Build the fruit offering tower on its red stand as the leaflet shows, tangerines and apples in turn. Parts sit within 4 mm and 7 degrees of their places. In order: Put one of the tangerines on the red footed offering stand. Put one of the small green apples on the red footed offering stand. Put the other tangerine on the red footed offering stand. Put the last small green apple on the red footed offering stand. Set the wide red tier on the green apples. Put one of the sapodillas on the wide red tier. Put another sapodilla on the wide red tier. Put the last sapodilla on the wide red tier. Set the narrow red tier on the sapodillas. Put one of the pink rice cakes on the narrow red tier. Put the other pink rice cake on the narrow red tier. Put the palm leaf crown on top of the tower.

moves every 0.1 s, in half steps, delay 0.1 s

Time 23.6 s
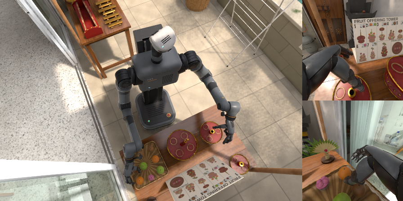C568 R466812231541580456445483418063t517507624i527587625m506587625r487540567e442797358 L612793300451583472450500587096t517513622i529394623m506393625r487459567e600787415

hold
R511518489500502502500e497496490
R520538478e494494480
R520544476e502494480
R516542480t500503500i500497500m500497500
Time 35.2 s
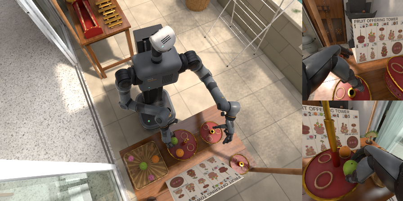C568 R533801290548587489479500402049t517513624i526579625m506578625r486543556e444798362 L612793300451583472450500587096t517513622i529394623m506393625r487459567e600787415

Rt500498500i500503500m500503500
Rt500495500i501506500m500507500r500499502
Rt500493500i501507500m500509500r500499505
Rt500495500m500506500r500499505
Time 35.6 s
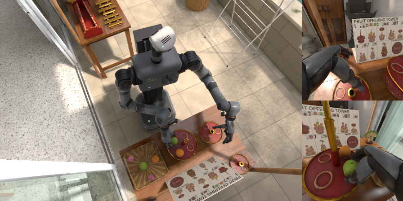C568 R533802290548587490479500402057t517510624i527584625m506583625r487542557e444798363 L612793300451583472450500587096t517513622i529394623m506393625r487459567e600787415

Rr500499505
R498496500r500499505 L496500500500498500500t500497501i500502501m500503500
R492476503r500499505 L474502498500492498500t500492502i499508501m500508500
R484456499500498500500m500500499 L447506495502484498500t500488502i499511501m500512500
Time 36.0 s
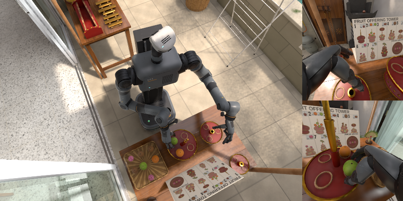C568 R532801291548587490479500402065t516506624i527587625m506588625r487541564e444798363 L612793300452583471448500586096t517512622i529395624m506395625r487459567e600787415

R472446477500492498500 L421510493502474498500t500489501i499512500m500512500
R461448451500486498500e482488459 L403510491502468498500t500489500i499511500m500512500
R459460429500480498500 L395510490502468498500t500492499i500505500m500505500
R460470413500476496500 L393510490502468498500t500497500i500504500m500505500
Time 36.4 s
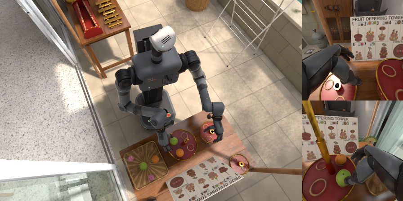C568 R526790284550586493487500401065t516506624i527587625m506588624r487541566e443797357 L594794298460584463432500573070t517497624i527411625m506410625r487459567e589793416

R461476407500474496500 L395508494502468498500t500499500m500502500
R463480407500476496500 L397506498502468498500t500493500i500505500m500505500r500500498
R463482407500476496500 L396504502502470498500t500498500i500501500m500501500r500501500e450512479
R463484405500476496500 L396502506502472498500t500493500i500504500m500504500r500500499e489502473
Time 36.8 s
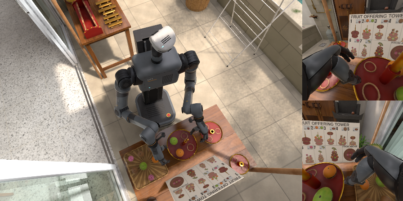C568 R518785264553585504507500400065t516506624i527587625m506588624r487541566e438792346 L571796297471584455416500554061t517492624i527414625m506414625r487459566e573798412

R465486403500476496500 L401498515500476498500t500502500i500499500m500499500r500500501e500500474
R465486405502476496500 L404492523498484500500e495500472
R466484411502478496500 L404486521498494502500e499500466
R468486421500482496500 L407480513498504502500i500499500e508496453
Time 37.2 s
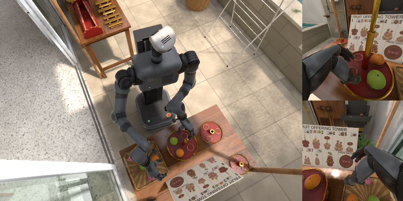C568 R510781243553583515526501403065t516506624i527587625m506588624r487541566e436782331 L548794301479584449408501540061t517492624i527414625m506414625r487460567e570799406

R478492440500488498500 L411474492496512502500e497494442
R487496463500492498500 L417474470498516502500e476494438
R492500481 L421484449500514502500e462490433
R495500490498498500500 L426498437500510500500e458486434
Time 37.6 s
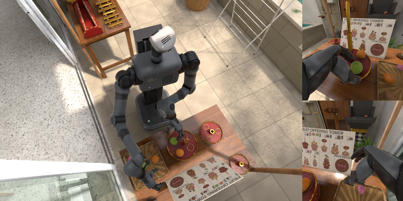C568 R505779232554582520535500406065t516506624i527587625m506588624r487541566e437774322 L528788297474582449412501547062t517493624i527414625m506413625r487460567e568798395

R498500496 L433518432500504500500e460486441
R500500498 L442538433e463486451
L450556434500498500500e481482452
L458566438500496500500e497476448
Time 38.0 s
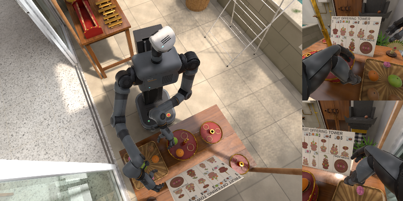C568 R505779231553582520535500406065t516506624i527587625m506588624r487541566e437773321 L513793283473582450413501549063t517493624i527414625m506413625r487460567e559795381

L471570444500494502500e507474447
L479566452500494502500e509474451
L489550465e511478463
L494532478500498500500e504486480
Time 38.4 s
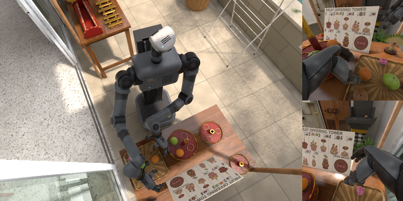C568 R505779231553582520535500406065t516506624i527587625m506588624r487541566e437773321 L506808271475582449411501546063t517493624i527414625m506413625r487460567e559789370

L499518490e499494492
L500510496
hold
hold
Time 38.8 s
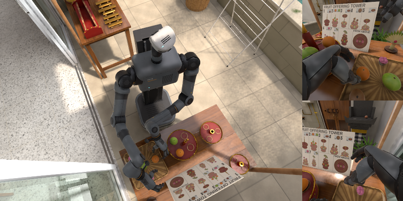C568 R505779231553582520535500406065t516506624i527587625m506588624r487541566e437773321 L505811269475582449411501545063t517493624i527414625m506413625r487460567e559787367

L500500500
hold
L500500500
hold
L498500498
L489502493e501490484
L479506486500502500500e503480472
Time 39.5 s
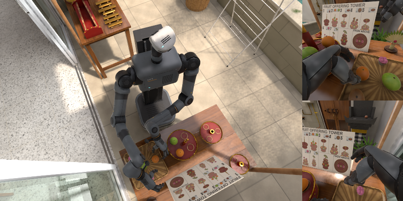C568 R505779231553582520535500406065t516506624i527587625m506588624r487541566e437773321 L504812269475582449411501546063t517493624i527414625m506413625r487460567e558787367

L480522478e503474466
L486536475e503470464
L492538479e503474470
L495532484t500498500i500503500m500503500e502480476
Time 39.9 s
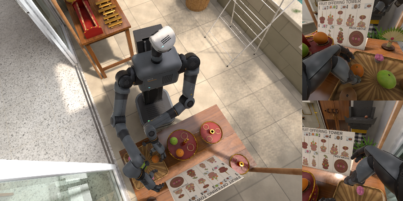C568 R505779231553582520535500406065t516506624i527587625m506588624r487541566e437773321 L500818264475582449412502547063t517493624i527414625m506413625r487460567e559781359

L495528488500500502500t500492500i499508500m500508500e499486484
L497522492t500499500i500501500m500501500e497490490
L498512496t500495500i500502500m500502500r500500499e497494494
Lt500491499i500504500m500504499r500500497
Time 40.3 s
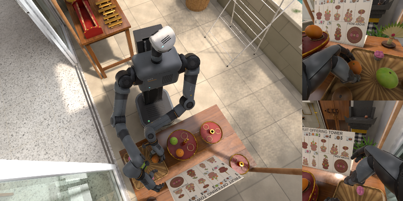C568 R505779231553582520535500406065t516506624i527587625m506588624r487541566e437773321 L499823262474582449412501547055t517489624i527418625m506417625r487460567e558778355

Lt500487499i499507500m500507499
Lt500489499r500500497
Lt501489499i500506499m500508499r500500497
Lr500500497
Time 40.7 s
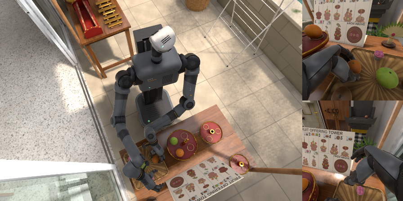C568 R505779231553582520535500406065t516506624i527587625m506588624r487541566e437773321 L498824262474582450412501547047t517484624i526421625m506419624r487460563e558778355

L500496502t501489498m500508499r500500497
L500474504r500500497
L503446510
L511424527500502500500t501488499r500499497
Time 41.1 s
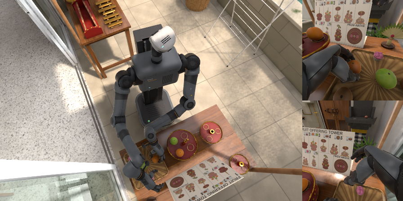C568 R505779231553582520535500406065t516506624i527587625m506588624r487541566e437773321 L499820263474582450412501547046t517484623i526422624m506420625r487459559e559778355

L520416546e551504509
L531416555498504500500e557504513
L538420561r500499499e556506519
L544426564500504500500
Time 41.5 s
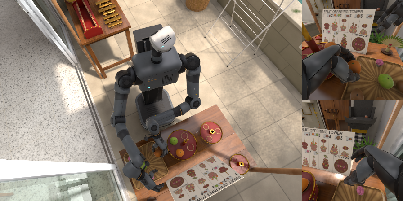C568 R505779231553582520535500406065t516506624i527587625m506588624r487541566e437773321 L504801273472582449413501549046t517484624i526422624m506420625r487458557e569779357

L548432566500504500500
L557442569
L563450570498502500500e562506538
L573464568e569502548
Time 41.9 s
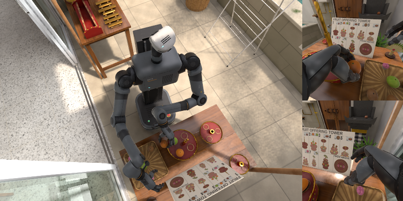C568 R505779231553582520535500406065t516506624i527587625m506588624r487541566e437773321 L516787288471581449414500551046t517484624i526422624m506420625r486458556e581781364

L582478563e570500560
L589498554502496498500e571498572
L594516543502494498500e572492580
L593528527502494498500e568486580
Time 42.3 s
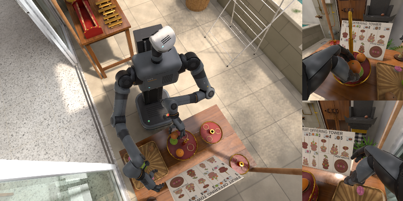C568 R505779231553582520535500406065t516506624i527587625m506588624r487541566e437773321 L538785301472581449413501549046t517484624i526422624m506420625r486458556e601780382

L586534514502494498500e555482573
L561528504e537484553
L536518501e521488530
L520510500500498500500e511494515
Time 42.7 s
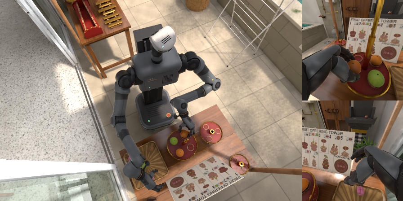C568 R505779231553582520535500406065t516506624i527587625m506588624r487541566e437773321 L551791303474582449412501547046t517484624i526422624m506420625r486458556e609777392

L510506501e505496508
L504502502
hold
L502500500
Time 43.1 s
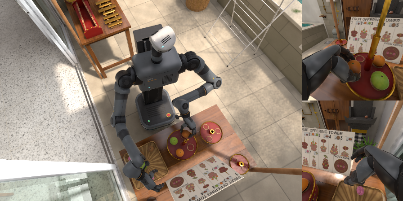C568 R505779231553582520535500406065t516506624i527587625m506588624r487541566e437773321 L553792303474582449411501547046t517484624i526422624m506420625r486458556e611776395

hold
hold
hold
L498512498
L497526494
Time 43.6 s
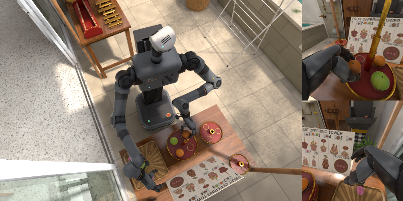C568 R505779231553582520535500406065t516506624i527587625m506588624r487541566e437773321 L554792303474582449411501546046t517484624i526422624m506420625r486458556e611776395

L497530494
L498526496
L498522498
L500520500t502491499i500503500m500505499
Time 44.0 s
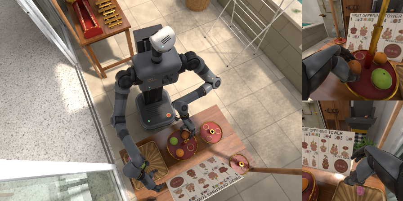C568 R505779231553582520535500406065t516506624i527587625m506588624r487541566e437773321 L553799301474582449411501546046t517484624i526422624m506420625r486458556e610778396

Lt501497500i500501500m500502500
Lt500501500i500499500m500499500
L500502500t499501500i500499500m500499500
Lt499502500i500498500m500498500
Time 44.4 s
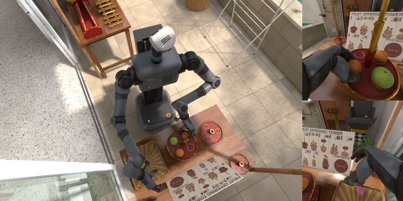C568 R505779231553582520535500406065t516506624i527587625m506588624r487541566e437773321 L553800301474582449411501546049t518486624i526421625m506419625r486458556e610778397

Lt499502500i500498500m500498500
Lt499506500i501495500m500494500r500501502
Lt500508500i501493500m500494500r500501505
Lt500506500m500496500r500502506
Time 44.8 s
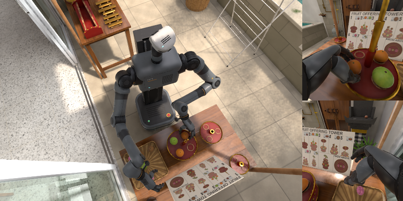C568 R505779231553582520535500406065t516506624i527587625m506588624r487541566e437773321 L553801301474582449411501546057t517490624i527417625m506415625r487458557e610778397

Lr500501506
L500496502r500501505
L503478508r500500504e508492497
L501458514e509490493
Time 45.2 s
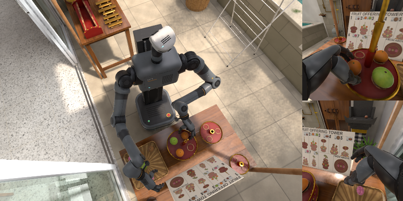C568 R505779231553582520535500406065t516506624i527587625m506588624r487541566e437773321 L553800302474582449411501546065t517494624i527413625m506413625r487460565e610778397

L481446512502502500500e496500476
L452444506502504500500e476510454
L427452495500506500500e458516434
L412468484500508500500e447518425
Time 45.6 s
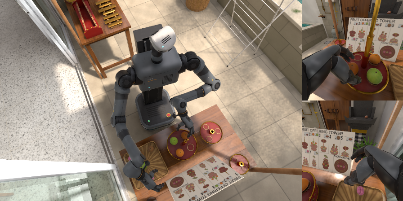C568 R505779231553582520535500406065t516506624i527587625m506588624r487541566e437773321 L547788304473582450412501548065t517494624i527413625m506413625r487460566e608778391

L409482474500510500500e443514423
L412492464500514500500e443506431
L417504453500516500500e448500441
L425514445500516500500e455494448
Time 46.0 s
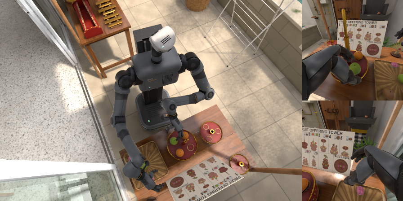C568 R505779231553582520535500406065t516506624i527587625m506588624r487541566e437773321 L527785297469582452417501556065t517494624i527413625m506413625r487460566e596781375

L432524438500518500500e462492455
L436532434500518502500e466490461
L440538433500518502500e469488465
L444542435500518502500e469488469
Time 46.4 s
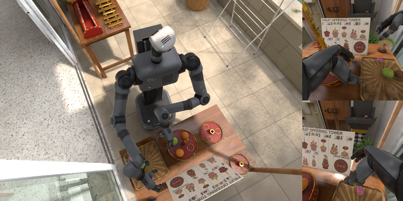C568 R505779231553582520535500406065t516506624i527587625m506588624r487541566e437773321 L510791284463583457425501566065t517494624i527413625m506413625r487460566e586779364

L446544435498518502500e467488471
L446544433498518502500e463486469
L446544433500518502500e459484468
L448544435500518502500e455484470
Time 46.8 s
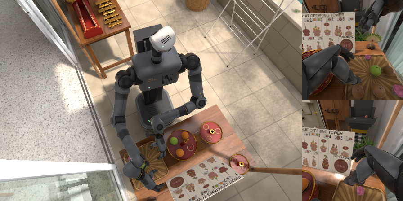C568 R505779231553582520535500406065t516506624i527587625m506588624r487541566e437773321 L497800270458583463435501576065t517494624i527413625m506413625r487460566e578776357

L452542438498516502500e453484472
L457536444498514500500e456482476
L470526461498510500500
L484516475498506502500
